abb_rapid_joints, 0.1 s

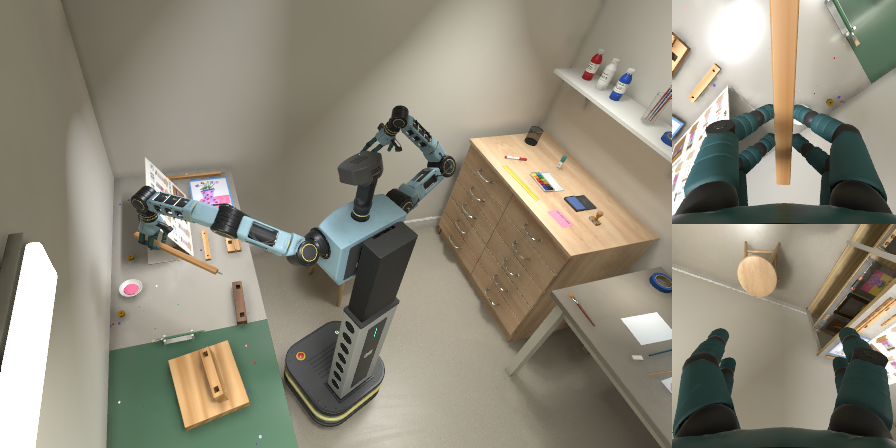R joints 171 82 -115 121 117 -115 -46, 316 -331 487, 35 0 -94, 0 100 0, 112, tips 19 -66 131, 19 66 131, -19 66 131, -19 -66 131. L joints -44 136 -1 45 -30 82 86, 479 596 307, 1 -1 -100, -44 90 -1, 13, tips 19 14 129, 19 -15 130, -19 -15 130, -19 14 130. Torso joints 715. Base. Camera -710 905 1589, 49 -51 -70, -63 -77 12
T_ROB_R: MoveAbsJ [170.7,81.8,-114.9,121.1,116.6,-114.9,-46.4], vmax, fine, tool0;
T_ROB_R: g_MoveTo 111.7;
T_ROB_R: Set_thumb [18.6,-65.9,131.1];
T_ROB_R: Set_index [18.6,65.8,131.2];
T_ROB_R: Set_middle [-18.6,65.8,131.2];
T_ROB_R: Set_ring [-18.6,-65.8,131.2];
T_ROB_L: MoveAbsJ [-44.2,135.6,-0.5,44.8,-29.6,82.3,85.8], vmax, fine, tool0;
T_ROB_L: g_MoveTo 13.1;
T_ROB_L: Set_thumb [18.6,14.3,129.4];
T_ROB_L: Set_index [18.6,-15.0,130.3];
T_ROB_L: Set_middle [-18.6,-14.9,130.2];
T_ROB_L: Set_ring [-18.6,14.4,129.8];
Set_torso [714.8];
Set_base [0.0,0.0,0.0];

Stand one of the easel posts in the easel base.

T_ROB_R: MoveAbsJ [170.7,81.7,-115.0,121.0,116.5,-114.9,-46.5], vmax, fine, tool0;
T_ROB_R: Set_thumb [18.6,-65.8,131.2];
T_ROB_R: Set_index [18.6,65.7,131.2];
T_ROB_R: Set_middle [-18.6,65.7,131.2];
T_ROB_R: Set_ring [-18.6,-65.7,131.2];
T_ROB_L: MoveAbsJ [-44.5,135.8,-0.4,44.5,-29.5,82.7,85.7], vmax, fine, tool0;
T_ROB_L: g_MoveTo 0.0;
T_ROB_L: Set_thumb [18.6,-8.8,117.4];
T_ROB_L: Set_index [18.6,22.3,104.3];
T_ROB_L: Set_middle [-18.6,22.0,105.3];
T_ROB_L: Set_ring [-18.6,-21.7,104.9];
Set_base [32.0,-24.9,5.0];
